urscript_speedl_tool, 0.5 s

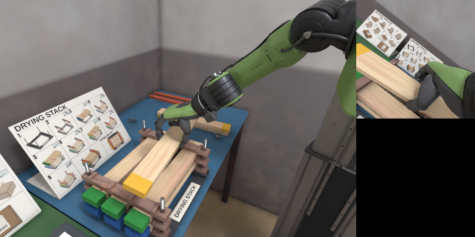R -11 371 524, -14 99 6, -91 -16 38, 52, tips 15 12 125, 24 79 125, 6 79 125, -10 43 56. Base. Camera 609, 1 50 87, 100 -3 0

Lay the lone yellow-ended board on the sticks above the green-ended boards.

speedl(in_tool([0.006, -0.027, 0.149, 0.25, 0.02, 0.16]), a=5)
rq_move(156)
set_thumb([0.000, 0.000, 0.000])
set_index([0.000, 0.000, 0.000])
set_middle([0.000, 0.000, 0.000])
set_ring([0.000, 0.000, 0.000])
set_base([0.000, 0.000, 0.000])
